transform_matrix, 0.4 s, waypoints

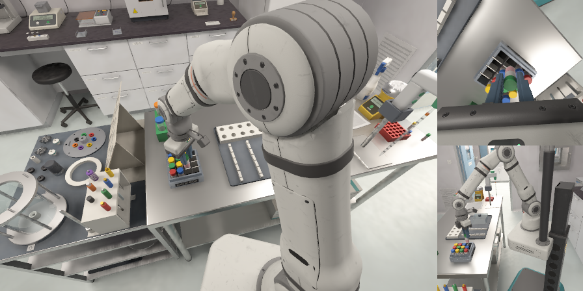R 356 362 148, 0 0 -100, -96 29 0, 21. Base. Head 13 51. Camera -2 167 700, 61 14 -78, 22 -97 0
matrix: -0.293 -0.956 0.000 0.356 -0.956 0.293 -0.003 0.362 0.003 -0.001 -1.000 0.148; gripper: 0.021
base: 0.000 0.000 0.000
head: 0.227 0.890

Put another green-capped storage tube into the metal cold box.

matrix: -0.297 -0.955 -0.008 0.356 -0.955 0.297 -0.006 0.362 0.008 0.006 -1.000 0.126; gripper: 0.016
